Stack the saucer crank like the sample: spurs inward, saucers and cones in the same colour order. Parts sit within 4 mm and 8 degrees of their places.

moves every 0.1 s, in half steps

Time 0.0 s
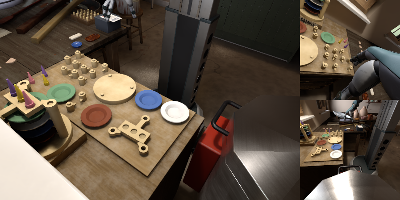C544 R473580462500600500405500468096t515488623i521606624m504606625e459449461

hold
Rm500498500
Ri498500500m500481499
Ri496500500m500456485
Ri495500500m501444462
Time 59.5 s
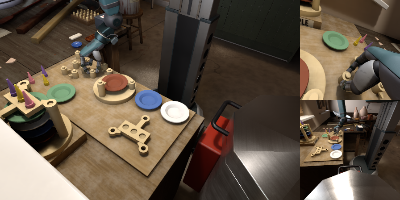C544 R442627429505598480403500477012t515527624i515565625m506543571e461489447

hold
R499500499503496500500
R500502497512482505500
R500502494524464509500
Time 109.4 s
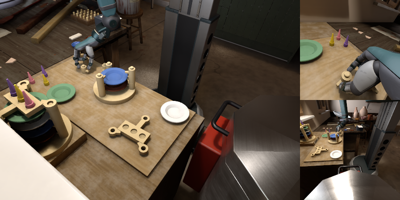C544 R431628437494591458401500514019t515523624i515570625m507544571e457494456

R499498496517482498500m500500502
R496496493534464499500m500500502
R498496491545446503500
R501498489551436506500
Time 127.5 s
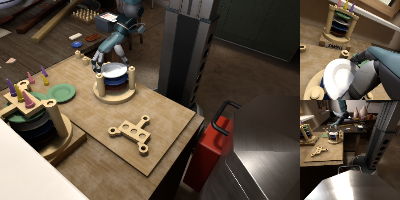C544 R468609407509595470409495458096t515482620i522604625m504601625e478475428

R499498501500502500500
R497498503t500504501i499494502m500496500
Rt500501500i500498500m500498500
Rt500499499i500501500m500501500
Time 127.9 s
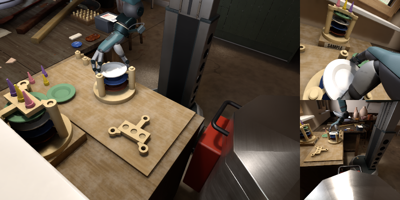C544 R468609408509595470409495459096t515481619i522603625m504601625e477474428

Rt500497498i500503499m500504500
Rt500496498i500506497m500506500
Rt503495497i500511494m500512496
Rt500499499i500508495
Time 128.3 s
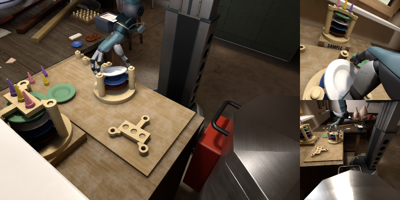C544 R468609408509595470409495459096t515477617i522606624m504607625e477474428

Rt500504502i500507496m500506497
R500496500t501505503i500504498
R500476500t500503502i500503497
R500456500t502501501
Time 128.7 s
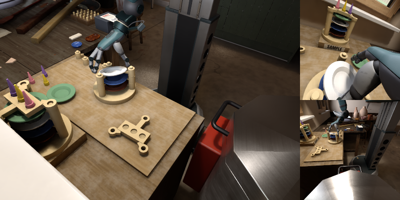C544 R467606408509595470409495459096t516481619i521611622m504613622e478472428

R501446501t499500500
R501448501i500502499
R501466499
hold
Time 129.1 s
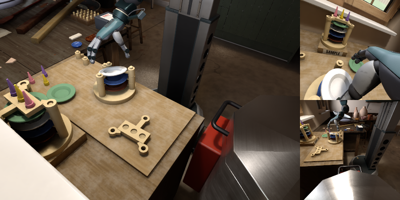C544 R468597408509595470409495459096t516481619i521613620m504613622e479462430

hold
hold
R497486503507492502500m500501499
R494474505517484507500
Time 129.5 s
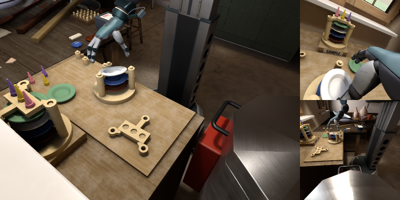C544 R468596408509596472410496457096t515481619i521613620m504613622e480460431

R491488508526470512500
R488512511534460515500
R490520509532460515500
R494516508522468513500
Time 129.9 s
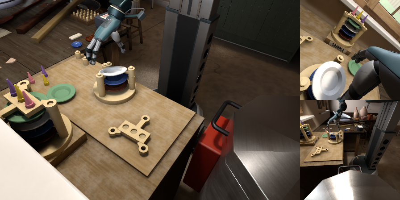C544 R465597411503600495424499436096t515480619i521613620m504614621e480457432

R497508505512482508500
hold
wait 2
R500500500
Ri499500500m500494501
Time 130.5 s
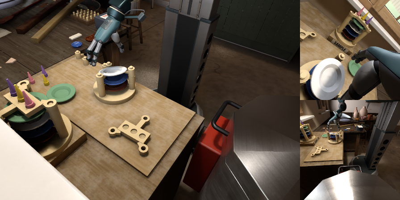C544 R465598412500600500429500430096t515480619i521613620m504614621e480457432

Rt500503502i497497502m500472500
Rt500505503i495495503m501440480
Rt500508504i495493503m502439464
Rt500506502m502459455
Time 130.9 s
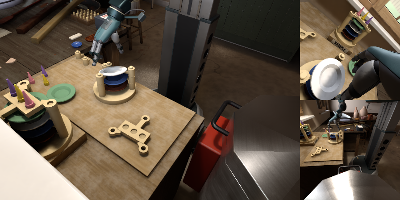C544 R465598412500600500429500430085t515484622i517609623m505559606e480457432

Rm501484470
hold
Rm500499495
Rt500506502i500494502m500500498
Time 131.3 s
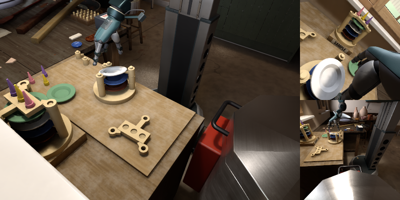C544 R465598412500600500429500430072t515488623i516606623m506543576e480457432

R503494495495506497500t500511502i500489502
R507488486491514492500
R513488475482524486500t500506500
R518496466476532481500t500504500i500496500
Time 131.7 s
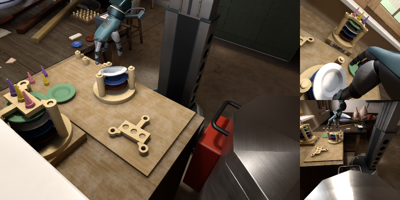C544 R466596409505600493422500437056t515499625i516595626m506544574e482456431

R524502460470536478500t500503500i500495500
R524502458467536481500t500505500
R522504465470528484500i500496500
R517508474477520489500t500504500i500496500
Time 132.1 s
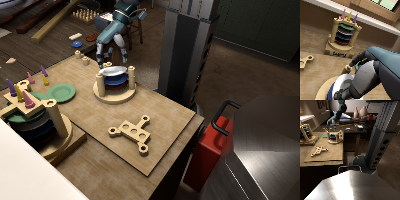C544 R471596400514594469409500458049t516503625i516590626m506544574e484460427

R512508484486510493500t500504500i500496500
R505504493t500504500i500496500
Rt500504500i500495500
R500500500500500500500t499504500
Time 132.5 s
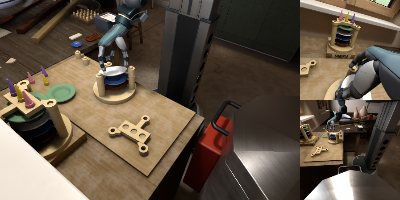C544 R473597397515592463408500462042t516507625i516585626m506544574e485463425

Rt499504500i499495500
R500500500i500495500
Rt500503500
Rt500503500i500495500
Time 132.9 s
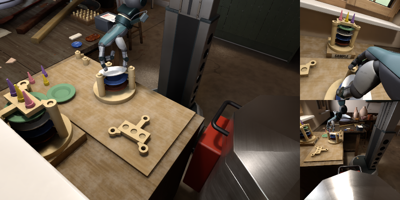C544 R473597397515591463408500462036t515511624i515579626m506544574e485463425

Rt501503500i500495500
Rt501504500i500495500
Rt501504500i500495500
Rt500504500i500495500
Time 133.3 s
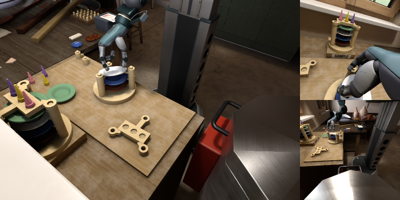C544 R473597397515591463408500462029t515515624i516574626m506544574e485463425

R500504500t500504500i500495500
R500512500t500505500i500494500
R500518500t500505500i500494500
R500520500t500505500i500494500
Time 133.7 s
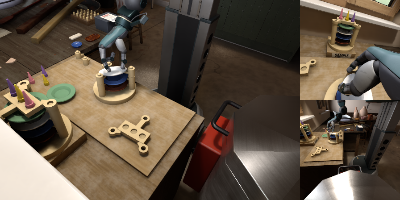C544 R473599397515591463408500462022t516519625i516569626m506544574e485465424

R500518500t500505500i500494500
R500518500t500505500i500494500
R501518499t499505500i500494500
R503520497t499505500i500494500
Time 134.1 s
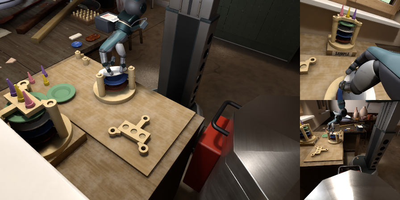C544 R473603397516591463408500462012t516525625i516561626m506544574e484469423

R502516493500498500500t499505500i500494500
R504512489t500506500i501493500
R505496490500498500500t500506500i501493500
R503472495t500506500
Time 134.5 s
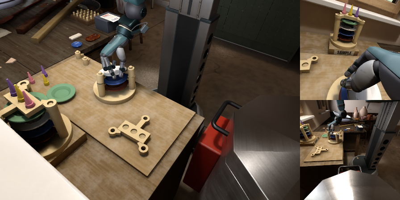C544 R474606396516591463408500461004t515531625i516555626m506544574e485471422

R501456499t500506500
R500452503t500506500
R498464504t500506500
R499484501t500506499
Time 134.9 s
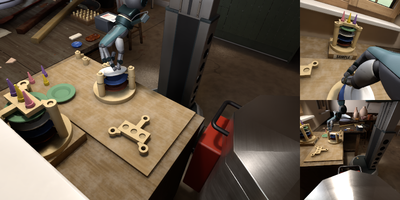C544 R474597396516591463408500461000t515538625i517551625m506544574e486462424

Rt500503499i500498500
Rt501507498i501494498m500500498
Rt501504499i501495499m500500497
R502504506503496503500m500500497
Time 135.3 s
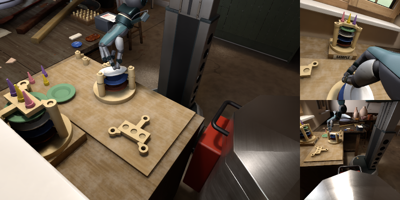C544 R474596396516592463408500460000t515540625i517551626m506544572e486462424

R503510516510490505500t500504499m500500497
R505510517512490505500i500495498m500500497
Rt500505498
R500502503501498501500m500500498
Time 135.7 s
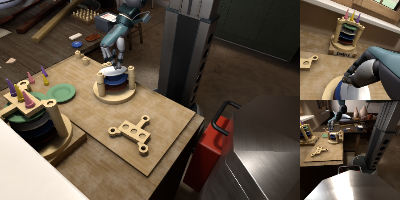C544 R474598398515594469411500455000t515540625i517551625m506544569e486462425

R500500500t501504498i501496499
hold
R500504500i501496499
R500512500t500504499
